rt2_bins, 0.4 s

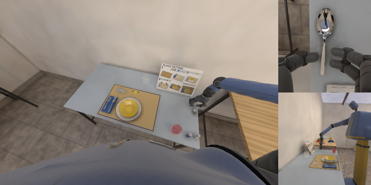R 611 -550 30, 1 0 -100, 22 98 0, 23, tips 0 -23 159, 15 22 160, -15 22 160. Base. Head 4 55. Camera 127 -4 913, 57 5 -82, 7 -100 -1

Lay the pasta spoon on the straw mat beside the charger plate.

0 128 128 120 128 129 128 217 128 128 128 128 128 128 128 128 128 128 128 128 128 128
